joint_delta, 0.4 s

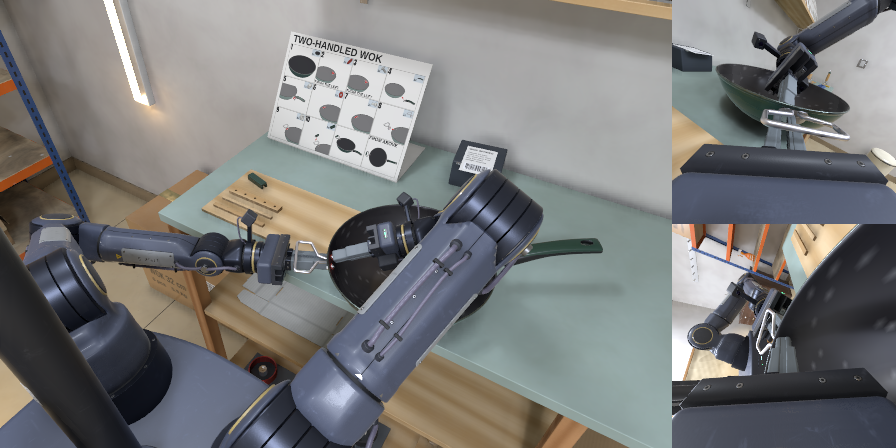R joints 7 58 5 80 36 80 111, 458 -32 84, -43 83 -36, 52 -9 -85, 0. L joints 65 96 61 121 66 2 4, 441 -4 67, 45 -89 -2, -88 -44 19, 7. Torso joints 528. Base. Camera -97 -351 746, 64 38 -67, 51 -86 0

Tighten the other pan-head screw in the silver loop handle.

R500500500500500501501501 L497495497499500507502497 B500500500
